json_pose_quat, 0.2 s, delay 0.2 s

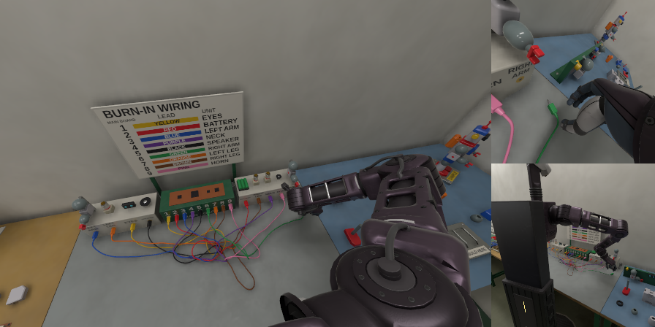R 331 -425 65, 10 -1 -99, -13 -99 0, 29, tips 13 19 104, 20 57 105, 5 64 106, -8 33 56, -18 33 50. Base. Head -28 46. Camera 121 -42 714, 61 -33 -72, -47 -88 0
{"arm": {"position": [0.331, -0.425, 0.065], "rotation": [0.001, 0.997, -0.064, 0.052], "gripper": 0.029, "thumb": [0.013, 0.019, 0.104], "index": [0.020, 0.057, 0.105], "middle": [0.005, 0.064, 0.106], "ring": [-0.008, 0.033, 0.056], "little": [-0.018, 0.033, 0.050]}, "base": [0.000, 0.000, 0.000], "head": [-0.495, 0.804]}

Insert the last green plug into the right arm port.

{"arm": {"position": [0.327, -0.423, 0.074], "rotation": [0.001, 0.998, -0.046, 0.051], "gripper": 0.028, "index": [0.020, 0.060, 0.106], "middle": [0.006, 0.061, 0.105]}}
